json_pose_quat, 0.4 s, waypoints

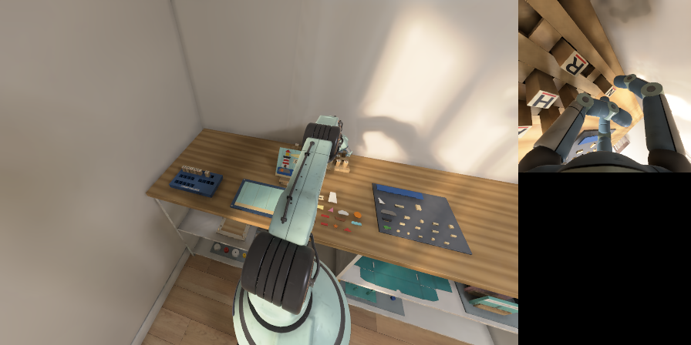R -222 -780 48, -46 -37 -81, -76 -30 57, 36, tips 0 28 102, 21 12 147, -22 12 147. Base. Head -73 46. Camera -8 133 728, 20 -67 -72, -96 -28 0
{"arm": {"position": [-0.222, -0.780, 0.048], "rotation": [0.293, 0.801, -0.512, -0.102], "gripper": 0.036, "thumb": [0.000, 0.028, 0.102], "index": [0.021, 0.012, 0.147], "middle": [-0.022, 0.012, 0.147]}, "base": [0.000, 0.000, 0.000], "head": [-1.283, 0.801]}

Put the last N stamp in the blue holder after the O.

{"arm": {"position": [-0.222, -0.780, 0.046], "rotation": [0.291, 0.802, -0.511, -0.104], "gripper": 0.032, "index": [0.017, 0.010, 0.148], "middle": [-0.018, 0.010, 0.148]}, "base": [0.001, 0.000, 0.000], "head": [-1.281, 0.800]}
